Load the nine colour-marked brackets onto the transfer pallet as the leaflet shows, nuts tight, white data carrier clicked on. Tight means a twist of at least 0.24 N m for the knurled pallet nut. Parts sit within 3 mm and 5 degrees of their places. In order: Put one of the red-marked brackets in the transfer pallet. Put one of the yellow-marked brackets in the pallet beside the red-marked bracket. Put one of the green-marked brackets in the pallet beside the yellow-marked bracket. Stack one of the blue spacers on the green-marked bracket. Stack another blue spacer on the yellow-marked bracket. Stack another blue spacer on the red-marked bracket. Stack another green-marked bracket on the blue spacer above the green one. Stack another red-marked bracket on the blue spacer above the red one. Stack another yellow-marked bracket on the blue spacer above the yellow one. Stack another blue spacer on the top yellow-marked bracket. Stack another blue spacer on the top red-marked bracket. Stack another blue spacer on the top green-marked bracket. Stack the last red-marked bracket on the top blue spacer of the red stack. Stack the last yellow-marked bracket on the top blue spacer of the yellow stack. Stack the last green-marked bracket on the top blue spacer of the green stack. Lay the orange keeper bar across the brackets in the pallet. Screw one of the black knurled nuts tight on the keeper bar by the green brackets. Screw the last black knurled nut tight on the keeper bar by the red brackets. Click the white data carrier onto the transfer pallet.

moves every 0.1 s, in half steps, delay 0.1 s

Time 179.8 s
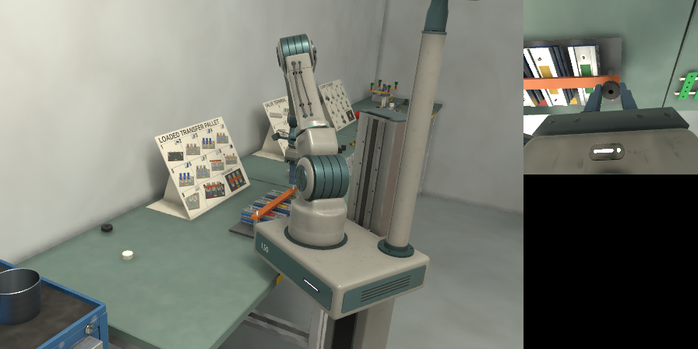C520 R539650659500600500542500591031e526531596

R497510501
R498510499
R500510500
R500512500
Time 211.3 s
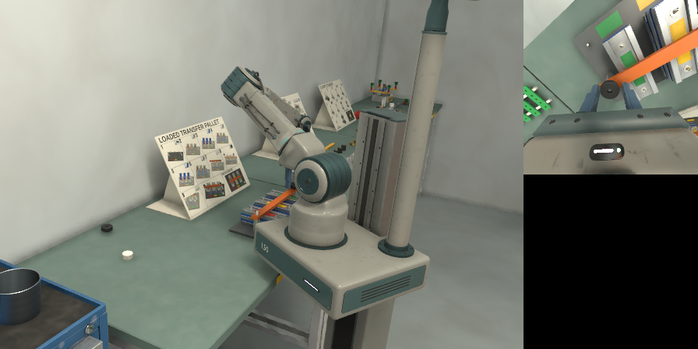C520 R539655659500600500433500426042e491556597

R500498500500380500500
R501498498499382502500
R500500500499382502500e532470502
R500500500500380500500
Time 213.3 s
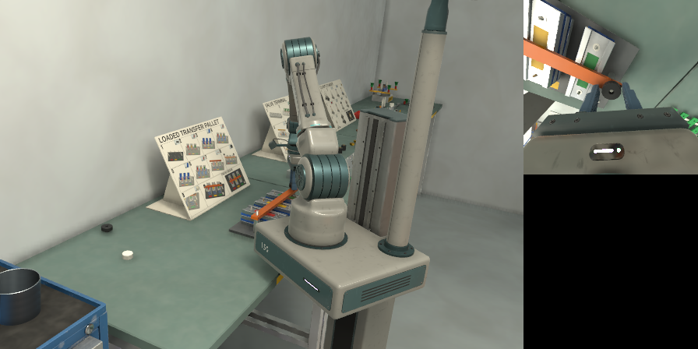C520 R539654659501600499485501599042e529533598

hold
R501502498500500500460
R500500500500502500460
R499500497500502500469
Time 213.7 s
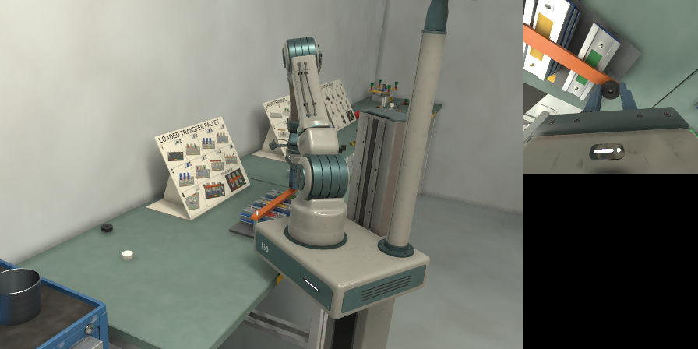C520 R539654659501600500480500598031e530532598

hold
R501500498500508500500
R501500498500546500500
R501500498500588500500
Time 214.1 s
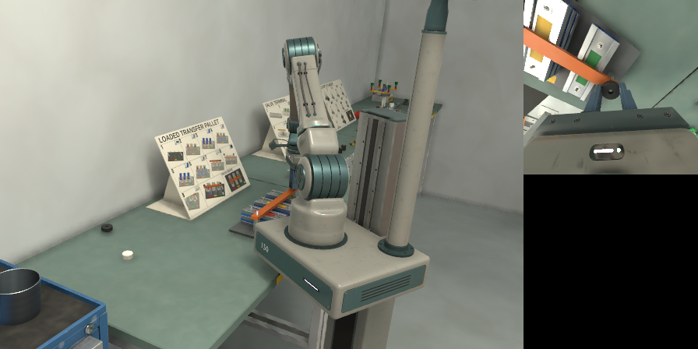C520 R539654659501600500484500599031e530532598

R501500498500612500500
R499500497500618500500
R500500496501620498500
R500500496501620498500e448518495
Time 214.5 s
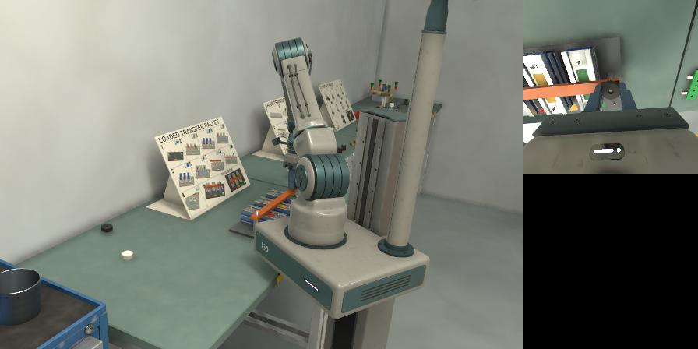C520 R539654659500600500557500582031e524534598

R500500496501620498500
R500500496501618498500
R500500496501618498500
R500500496501620498500
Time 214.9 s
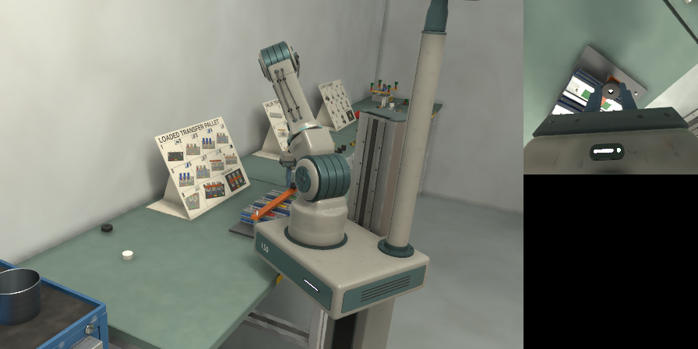C520 R539654659500600500600500505031e512539598

R498500495501620498500
R498500495499620497500
R498498495498618499500
R498498495500618500500e451534497
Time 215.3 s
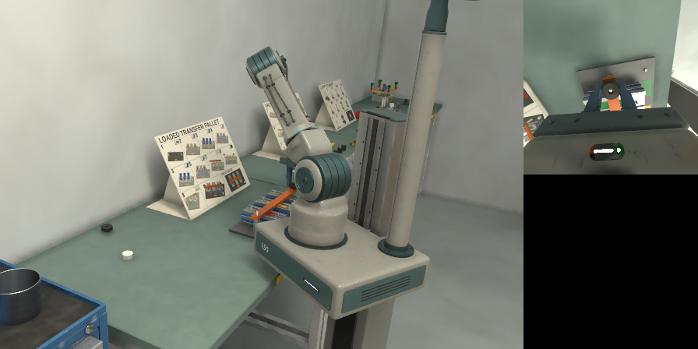C520 R540655659500600500578500437031e506542597

R497498497500620500500
R497498497500620500500
R497498497500620500500
R496498498500618500500
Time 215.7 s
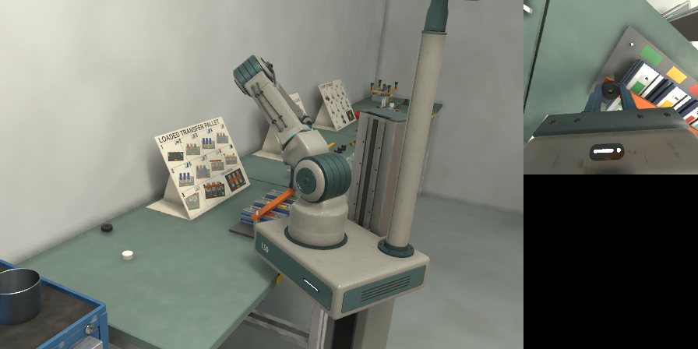C520 R540655659500600500507500400031e498549597

R496498498501618498500
R496498498501616498500
R496498498501602498500e469532496
R496498500501584498500
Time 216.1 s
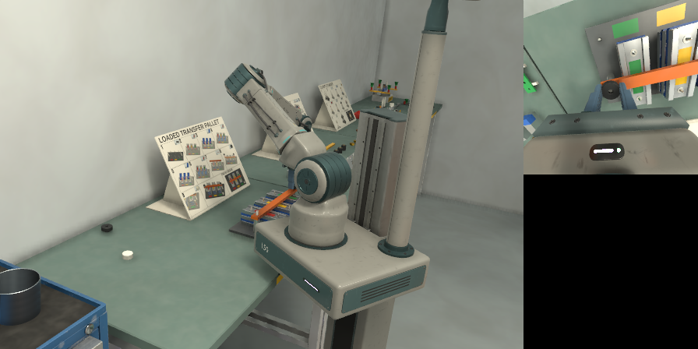C520 R540655659500600499428500431031e491556597

R496498500501562498500
R496498500501546498500
R496498500501528498500
R497498501501516498500
